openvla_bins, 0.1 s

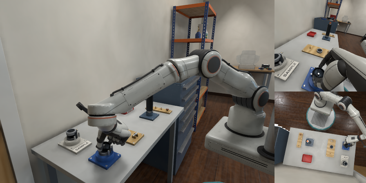R -143 242 723, -35 82 45, 54 -21 81, 27, tips 21 33 176, 21 98 178, 9 63 90, -15 60 80, -31 59 73. Base. Camera 1282, -1 -96 -28

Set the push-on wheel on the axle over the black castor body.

128 125 127 128 128 128 79 128 128 128 128 128 128 128 128 131 128 128 128 127 130 129 128 128 128
